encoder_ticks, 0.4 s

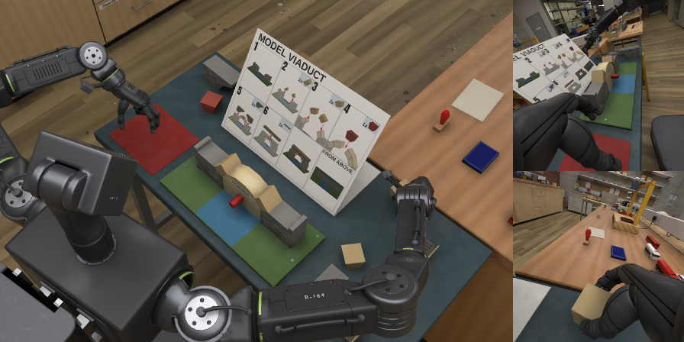R joints 99 56 -120 76 83 -26 62, 660 -359 55, 18 40 -90, 91 -41 0, 45, tips 13 10 104, 20 67 105, 5 67 105, -8 35 48, -18 34 43. L joints 104 78 -104 106 131 -69 -34, 411 274 143, -33 -18 -93, -48 88 0, 66, tips 13 0 105, 20 -79 106, 5 -79 106, -8 -34 55, -18 -33 50. Torso joints 635. Base. Camera -135 -459 1177, 47 32 -82, 55 -83 -1
3170,2687,679,2915,2997,1751,2757,45,13,10,104,20,67,105,5,67,105,-8,35,48,-18,34,43,3230,2940,860,3259,3538,1259,1660,66,13,0,105,20,-79,106,5,-79,106,-8,-34,55,-18,-33,50,635,0,0,2048

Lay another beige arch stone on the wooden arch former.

3313,2785,668,3130,2885,1621,2890,30,14,31,101,19,57,104,5,56,103,-8,34,48,-18,34,43,3231,2940,860,3260,3538,1258,1660,67,13,1,105,20,-79,106,5,-79,106,-8,-34,55,-17,-33,50,635,0,0,2048
